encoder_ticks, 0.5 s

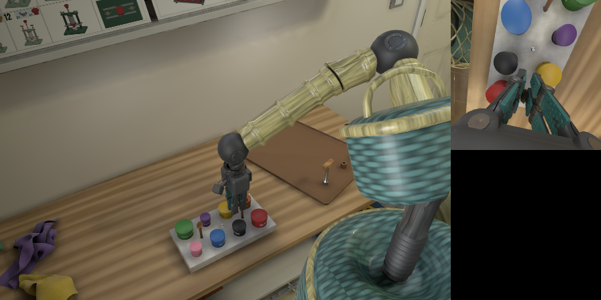R joints 123 15 65 117 -66 -63 -11, 548 114 99, 0 0 -100, 98 17 1, 11. Torso joints 518. Camera -194 346 949, 75 -21 -63, -32 -94 -7
3449,2215,2783,3379,1295,1328,1927,11,518

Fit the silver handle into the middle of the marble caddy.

3469,2222,2796,3374,1323,1311,1912,20,518
